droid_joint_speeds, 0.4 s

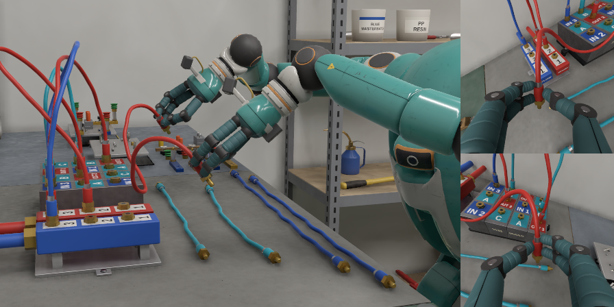R joints 87 67 -42 117 45 -89 134, 625 -223 184, 77 -8 -63, 15 -94 30, 7, tips 0 -12 144, 12 12 146, -12 13 146. L joints 88 67 -45 114 53 -76 121, 631 174 166, 74 -14 -66, -43 -85 -30, 9, tips 0 16 144, 12 -11 146, -12 -10 146. Torso joints 403. Base. Camera 866 1158 395, -27 -94 -20, -96 27 0

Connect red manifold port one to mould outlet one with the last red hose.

[-0.21, -0.25, 0.01, -0.07, -0.67, 0.32, 0.50, 1.00, 0.000, 0.000, 0.000, 0.000, 0.000, 0.000, 0.000, 0.000, 0.000, -0.35, -0.26, 0.12, -0.06, -0.67, 0.59, 0.42, 1.00, 0.000, 0.000, 0.000, 0.000, 0.000, 0.000, 0.000, 0.000, 0.000, 0.000, 0.000, 0.000, 0.000]
